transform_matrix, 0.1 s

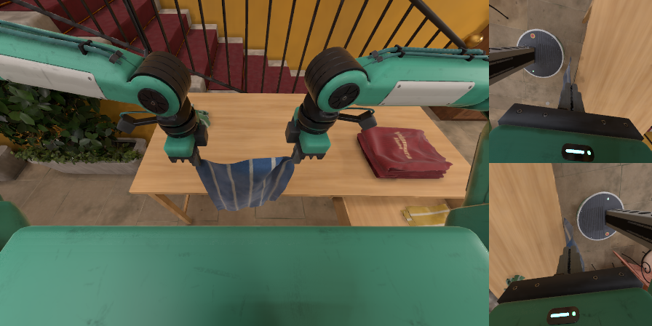R 364 -135 1179, -1 1 -100, -100 -1 1, 3. L 358 127 1176, 0 1 -100, 100 0 0, 2. Base. Head 0 57. Camera 124 0 1531, 54 0 -84, 0 -100 0
right matrix: 0.010 -1.000 -0.010 0.364 -1.000 -0.010 0.007 -0.135 -0.007 0.010 -1.000 1.179; gripper: 0.003
left matrix: -0.001 1.000 -0.004 0.358 1.000 0.001 0.008 0.127 0.008 -0.004 -1.000 1.176; gripper: 0.002
base: 0.000 0.000 0.000
head: 0.002 1.001

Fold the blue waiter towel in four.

right matrix: 0.010 -1.000 0.006 0.397 -1.000 -0.010 -0.002 -0.139 0.002 -0.006 -1.000 1.155
left matrix: 0.001 1.000 0.008 0.391 1.000 -0.001 0.007 0.124 0.007 0.008 -1.000 1.153
head: 0.002 0.999
